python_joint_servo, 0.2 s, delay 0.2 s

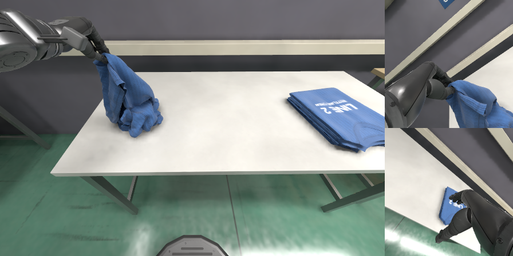R joints 157 80 -93 97 96 -106 17, 376 -461 364, 0 0 -100, 100 0 0, 96, tips 15 -12 123, 21 106 124, 4 106 125, -13 107 122, -28 104 102. L joints 111 63 -74 117 -130 63 -124, 580 248 314, 59 -6 -81, -81 6 -59, 1, tips 15 -36 125, 22 -53 126, 3 -52 127, -12 -47 122, -28 -49 109. Torso joints 185. Base. Head 0 38. Camera 158 -1 467, 68 0 -73, 0 -100 0
right.servo_j([2.732, 1.397, -1.627, 1.687, 1.669, -1.858, 0.303])
right.gripper.move(0.096)
right.move_thumb(0.015, -0.012, 0.123)
right.move_index(0.021, 0.106, 0.124)
right.move_middle(0.004, 0.106, 0.125)
right.move_ring(-0.013, 0.107, 0.122)
right.move_little(-0.028, 0.104, 0.102)
left.servo_j([1.943, 1.108, -1.295, 2.035, -2.263, 1.108, -2.164])
left.gripper.move(0.001)
left.move_thumb(0.015, -0.036, 0.125)
left.move_index(0.022, -0.053, 0.126)
left.move_middle(0.003, -0.052, 0.127)
left.move_ring(-0.012, -0.047, 0.122)
left.move_little(-0.028, -0.049, 0.109)
torso.move(0.185)
base.move(0.000, 0.000, 0.000)
head.move(-0.002, 0.663)

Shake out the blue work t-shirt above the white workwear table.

left.servo_j([2.041, 0.998, -1.284, 1.987, -2.290, 1.122, -2.133])
left.gripper.move(0.000)
left.move_thumb(0.022, -0.083, 0.098)
left.move_index(0.018, -0.024, 0.112)
left.move_middle(0.005, -0.036, 0.118)
left.move_little(-0.028, -0.050, 0.109)
